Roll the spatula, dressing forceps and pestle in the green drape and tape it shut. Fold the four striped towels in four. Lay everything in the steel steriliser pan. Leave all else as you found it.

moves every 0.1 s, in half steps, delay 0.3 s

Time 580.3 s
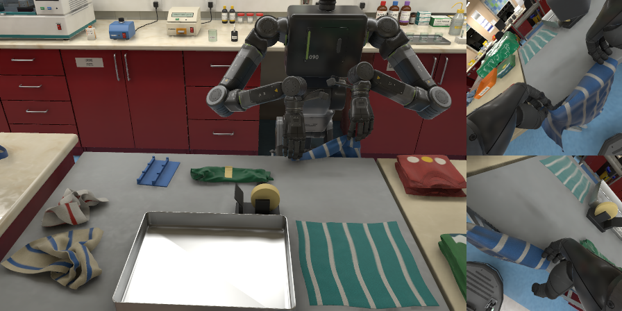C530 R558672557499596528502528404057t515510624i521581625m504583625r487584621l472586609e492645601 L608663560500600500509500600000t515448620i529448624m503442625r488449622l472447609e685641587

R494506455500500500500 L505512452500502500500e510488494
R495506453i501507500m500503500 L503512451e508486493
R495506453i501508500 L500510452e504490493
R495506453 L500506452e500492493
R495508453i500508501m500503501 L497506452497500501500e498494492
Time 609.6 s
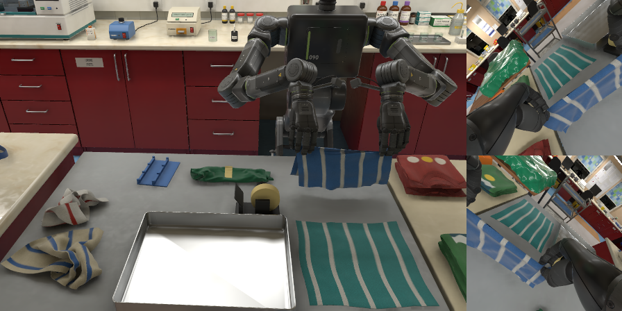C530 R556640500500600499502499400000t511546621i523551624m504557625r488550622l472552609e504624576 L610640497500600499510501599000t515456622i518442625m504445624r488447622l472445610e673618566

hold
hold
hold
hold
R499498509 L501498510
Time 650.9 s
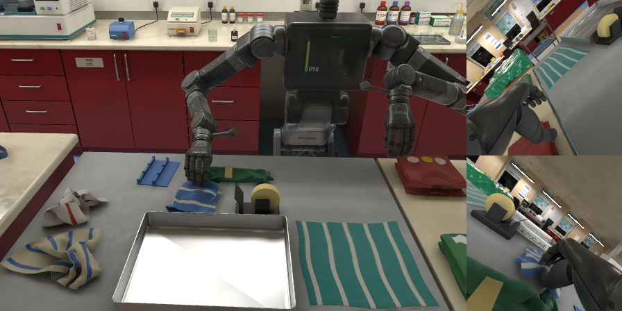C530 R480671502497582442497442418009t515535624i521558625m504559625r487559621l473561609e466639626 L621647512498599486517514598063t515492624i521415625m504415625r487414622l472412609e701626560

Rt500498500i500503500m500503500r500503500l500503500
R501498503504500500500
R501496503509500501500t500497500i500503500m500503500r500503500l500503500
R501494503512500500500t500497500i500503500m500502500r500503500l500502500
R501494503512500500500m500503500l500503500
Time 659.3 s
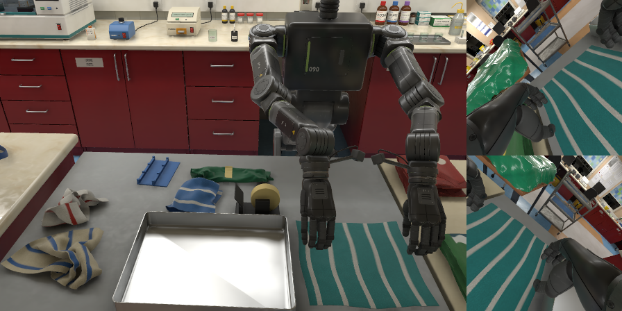C530 R555658428500600500501500400045t515517624i521577625m504577625r487577622l472579609e531609528 L607661427499600499511501599046t515484624i521423625m504422625r488422622l472420609e642612524

hold
hold
R499496506
hold
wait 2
R499502506 L501500505
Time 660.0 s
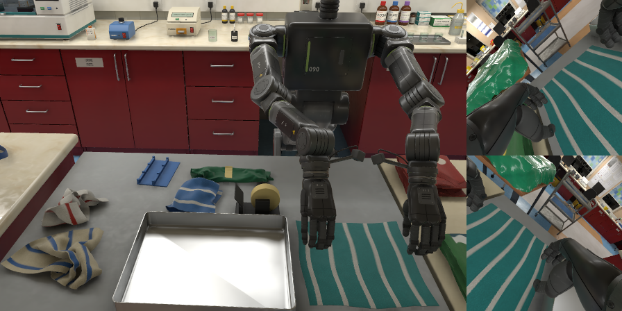C530 R555658428500600500501500400045t515517624i521577625m504577625r487577622l472579609e531609528 L607661427500600499511501599046t515484624i521423625m504422625r488422622l472420609e642613524

R499506506500498500500 L500504507
R496512507 L501510510501498498500
R498516508 L501514510
R498522508500498500500 L501518510500496500500
R499526506500496500500 L499520509
R499530506 L499522509500496500500
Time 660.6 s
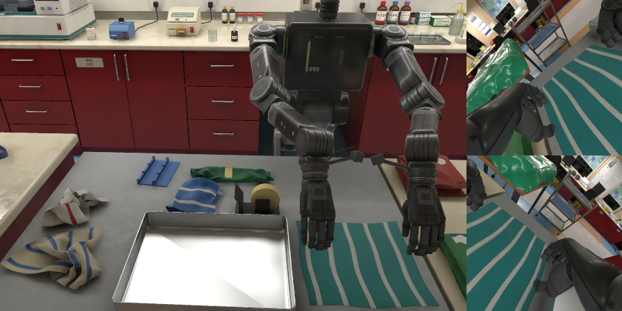C530 R554660429500600500502500400045t515517624i521577625m504577625r487577622l472579609e530611529 L607663428500600499510501599046t515484624i521423625m504422625r488422622l472420609e643614525

R499530506498498499500 L499524509
R499530506498498499500 L499524506500498500500
R497528505500498500500 L500522504500498500500
R500526504 L500518504
R500520504 L500516504
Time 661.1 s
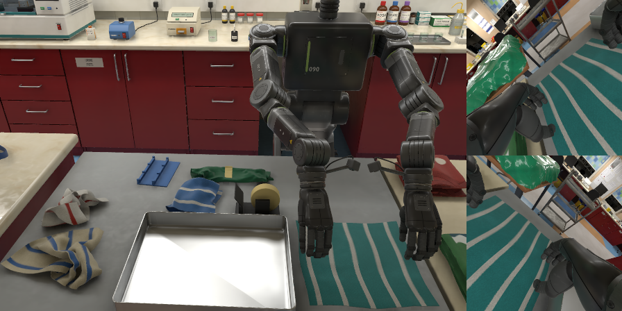C530 R554667429500600500504500400045t515517624i521577625m504577625r487577622l472579609e530614529 L608668429500600499508501600046t515484624i521423625m504422625r488422622l472420609e643617526

R501514505 L501512503
R500510504 L501508503
hold
L500500504
hold
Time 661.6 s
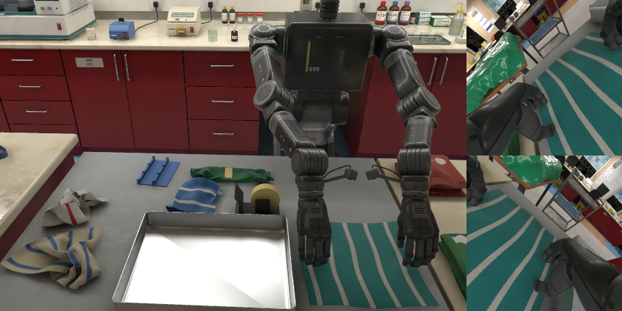C530 R554673430500600500505500400045t515517624i521577625m504577625r487577622l472579609e533614530 L608673429500600500507500600046t515484624i521423625m504422625r488422622l472420609e641618526

hold
hold
R499498506 L499498502
R499502506 L499500502
R499504506 L498502503
R500504504 L500504504
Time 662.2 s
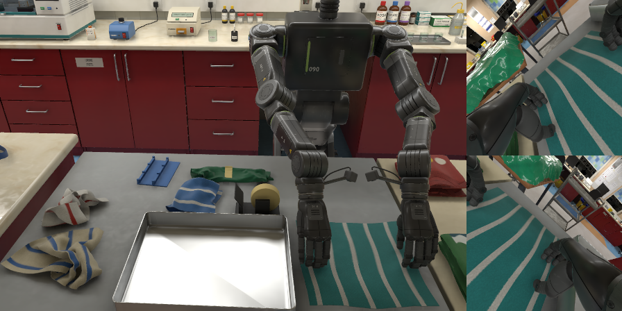C530 R554674429500600500504500400045t515517624i521577625m504577625r487577622l472579609e535613529 L608674429500600500507500600046t515484624i521423625m504422625r488422622l472420609e641619526

R500504504 L501504503
R499506506 L501506503
R499506506
Rm500501500
Ri500501501m500501501 Lm500501500
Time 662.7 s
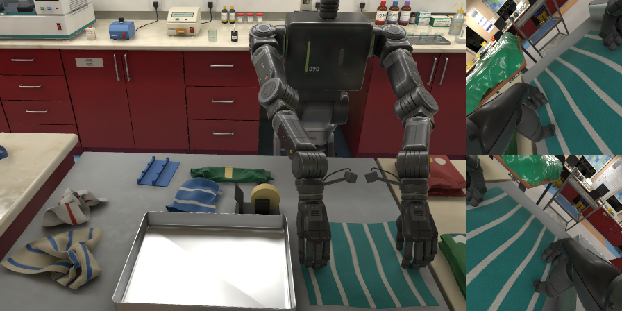C530 R554675429500600500505500400045t515516624i521577625m504577625r487577622l472579609e537612529 L607675429500600499507501600046t515484624i521423625m504422625r488422622l472420609e640619526

hold
hold
Ri500501500
Rt501500501
Ri500502500
hold
Rm500502500
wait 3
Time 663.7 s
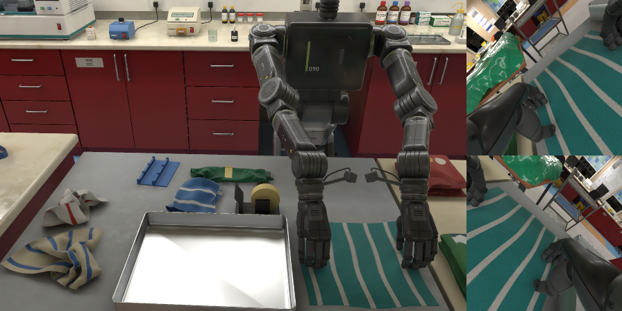C530 R554675430500600500505500400046t515517625i521578626m504578625r487577622l472579609e537612529 L607675429500600499507501600046t515484624i521423625m504423625r488422622l472420609e639618526

R499506506503500499500 Lm500500501
Rt502499499
Rt501501499i500497499m500498500r500498500l500498500 L502508504t500497500i500503500m500502500r500503500l500503500
Rt500507499m500499500r500495500l500495500 Lt500494500r500506500l500507500
Rt500515498i500493499m500497499 L502506504t501484498i500508499m500504499r500506500
R499506506t501521495i500490499m500495499 Lt502476495i500512498m500506499r500504500l500504500
Rt502522494i500488498m500493499r500498500l501498500 Lt502477494i500513498m500507499r500504500l500503500
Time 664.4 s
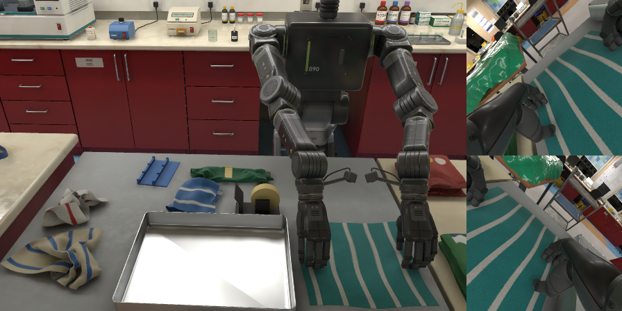C530 R554675430500600501505501400044t516518624i521577625m504577625r487576622l472578609e538610529 L607675429500600499507501600045t515484624i521424625m504424625r488424622l472422609e639618526

Ri500490498m500493499r500496500l501496500 Lt501488497m500506500r500505500l500505500
Rt498483505i500505502m500500502r500501500l500501500 L501504505t500500501i500503500m500504500r500506500l500506500
R500496504500500500500t498478506i500510503m500504503r500502500 L501496503500500500500t499506503r500506500l500506500
Ri500511503m500505503 Lt499504502i500501500m500502500r500505500l500505500
Rt499492501i501508502m500504502
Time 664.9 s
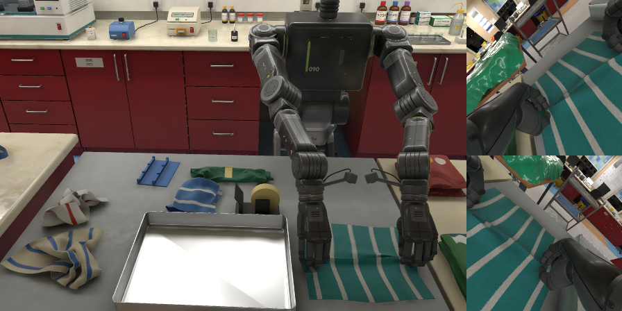C530 R554675429500600501505501400008t517543619i521564623m504568623r487570622l473572609e538610529 L607675429500600499507501600008t517458619i521438624m504433624r488432622l472430609e640619526

Rt500498500i501505501m500503501 Lt500499500i500502500m500502500r500502500l500503500
L498498503t500498500m500502501r500502500
Ri500502500 Lt500499500
Rt500501500i500498499m500499500r500499500 Lt500502501i500500501r500502500l501501500
Rt500505500i500492499m500494499r500495500l500496500 L501500503t501492497i500505499m500504499r500502500l501502500
L501502503t502479491i499512496m500507498
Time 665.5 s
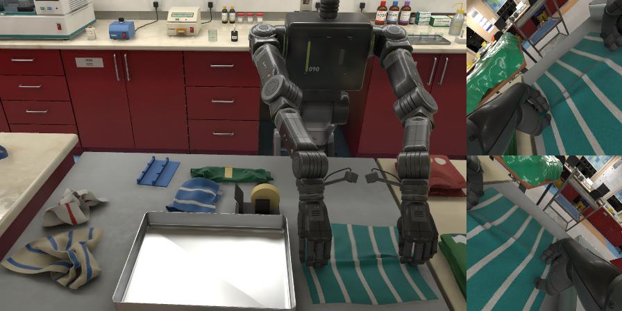C530 R555674429500600500505500400037t515522624i521575626m504573626r487573622l472575609e539609529 L607675429500600499507501600008t516462622i521440624m504437624r488439622l472438609e640618526

Rt500504500i500494500m500494500r500495500l500495500 Lt503473487i499516494m500509497r500502500l500502500
R498502508t500504500i500495500m500495500r500495500l500495500 L500502504r500502500l500502500
Rt500504500i500495500m500495500r500495500l501494500 L500504504i500514495m500505499r500503500l500503500
R498504508t500504500i500494500m500495500r500495500l501494500 Lt504485492m500505499r500503500l500503500
R497506505t500504500i500494500m500495500r500495500l500494500 Lt504484492i499516494r500503500l500503500
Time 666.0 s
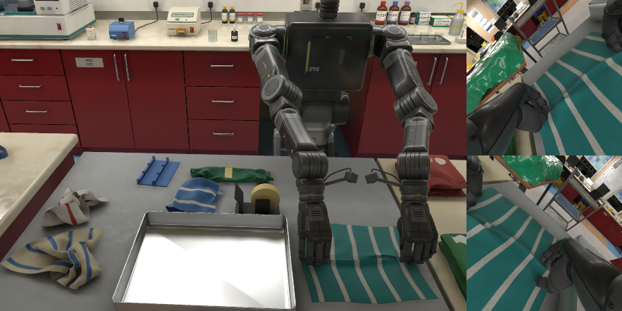C530 R555675429500600500505500400025t515526624i521567626m504566625r487567622l472570609e539609529 L607675429500600499507501600000t515449617i520444623m504445622r488442622l473440609e639618526

R497506505t500504500i500494500m500495500r500495500l500494500 Lt504483491i498516493m501505498r500503500l500503500
R498498503500500500500t500505500i500494500m500495500r500495500l500494500 L499498502500500500500t500513507i499498502m500498503r500503500l500503500
Rt500505500i500494500m500495500r500495500l500494500 Lt500510506i499501501m500500502r500506500l500505500
Rt500505500i500494500m500495500r500495500l500494500 Lt500508505i499503501m500502502r500506500l500505500
Rt500505500i500494500m500495500r500494500l500494500 Lt500502502i500505500m500504500l500505500
